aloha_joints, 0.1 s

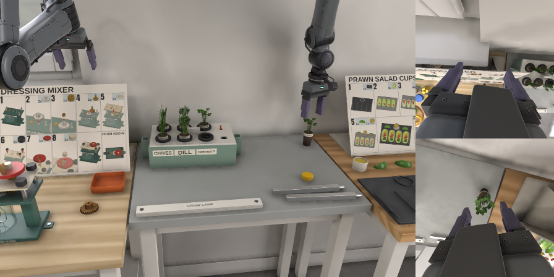R joints 60 51 -116 49 -39 14 70, 428 -559 136, 0 1 -100, 50 -87 0, 67. L joints -21 6 -6 132 35 -91 -26, 356 270 332, 34 0 -94, 0 -100 0, 94. Torso joints 707. Base. Camera -758 -154 617, 89 -1 -45, 0 -100 1
[-0.368, 0.111, -0.113, 2.308, 0.616, -1.588, -0.462, 1.00, 1.040, 0.888, -2.016, 0.863, -0.675, 0.237, 1.215, 0.72, 0.707, 0.000, 0.000, 0.000]

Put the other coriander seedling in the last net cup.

[-0.368, 0.111, -0.111, 2.308, 0.616, -1.589, -0.464, 1.00, 1.019, 0.855, -2.014, 0.814, -0.674, 0.252, 1.222, 0.72, 0.707, 0.000, 0.000, 0.000]
